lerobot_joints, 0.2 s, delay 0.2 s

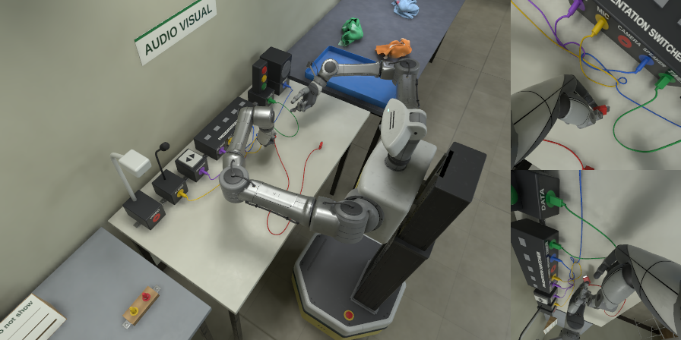R joints 36 87 -41 103 -48 54 -64, 564 -271 160, 30 95 -8, -3 -7 -100, 22, tips 14 24 134, 16 78 135, 7 47 80, -11 44 71. L joints 82 29 -69 82 -89 74 -38, 576 -134 81, -15 -80 -58, -24 -54 81, 0, tips 19 -51 133, 16 -71 135, 7 -48 68, -11 -46 60. Torso joints 554. Base. Camera 51 802 1206, 34 -51 -79, -83 -56 0
{"right_j1.pos": 35.7, "right_j2.pos": 86.8, "right_j3.pos": -41.2, "right_j4.pos": 103.4, "right_j5.pos": -48.3, "right_j6.pos": 54.2, "right_j7.pos": -64.2, "right_grip.pos": 21, "right_thumb_x.pos": 14.2, "right_thumb_y.pos": 23.8, "right_thumb_z.pos": 133.9, "right_index_x.pos": 16.4, "right_index_y.pos": 77.5, "right_index_z.pos": 135.4, "right_middle_x.pos": 7.0, "right_middle_y.pos": 46.5, "right_middle_z.pos": 79.8, "right_ring_x.pos": -10.7, "right_ring_y.pos": 43.5, "right_ring_z.pos": 71.4, "left_j1.pos": 81.6, "left_j2.pos": 29.2, "left_j3.pos": -68.7, "left_j4.pos": 82.4, "left_j5.pos": -89.3, "left_j6.pos": 74.4, "left_j7.pos": -38.3, "left_grip.pos": 0, "left_thumb_x.pos": 18.7, "left_thumb_y.pos": -50.6, "left_thumb_z.pos": 132.6, "left_index_x.pos": 16.0, "left_index_y.pos": -71.3, "left_index_z.pos": 135.1, "left_middle_x.pos": 7.0, "left_middle_y.pos": -48.4, "left_middle_z.pos": 68.0, "left_ring_x.pos": -10.9, "left_ring_y.pos": -46.2, "left_ring_z.pos": 60.4, "t1.pos": 553.6, "forward.pos": 0.0, "left.pos": 0.0, "turn_left.pos": 0.0}

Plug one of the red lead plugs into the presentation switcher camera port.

{"right_j1.pos": 35.7, "right_j2.pos": 86.8, "right_j3.pos": -41.1, "right_j4.pos": 103.3, "right_j5.pos": -48.3, "right_j6.pos": 54.2, "right_j7.pos": -64.3, "right_grip.pos": 21, "right_thumb_x.pos": 14.5, "right_thumb_y.pos": 23.3, "right_thumb_z.pos": 133.9, "right_index_x.pos": 16.2, "right_index_y.pos": 77.8, "right_index_z.pos": 135.4, "right_middle_x.pos": 7.0, "right_middle_y.pos": 46.6, "right_middle_z.pos": 79.9, "right_ring_x.pos": -10.7, "right_ring_y.pos": 43.5, "right_ring_z.pos": 71.5, "left_j1.pos": 74.9, "left_j2.pos": 35.6, "left_j3.pos": -65.4, "left_j4.pos": 89.5, "left_j5.pos": -94.9, "left_j6.pos": 62.5, "left_j7.pos": -19.3, "left_grip.pos": 0, "left_thumb_x.pos": 24.5, "left_thumb_y.pos": -88.8, "left_thumb_z.pos": 107.0, "left_index_x.pos": 24.3, "left_index_y.pos": -28.6, "left_index_z.pos": 113.2, "left_middle_x.pos": 7.0, "left_middle_y.pos": -48.5, "left_middle_z.pos": 68.0, "left_ring_x.pos": -10.8, "left_ring_y.pos": -45.4, "left_ring_z.pos": 60.9, "t1.pos": 553.6, "forward.pos": 0.0, "left.pos": 0.0, "turn_left.pos": 0.0}
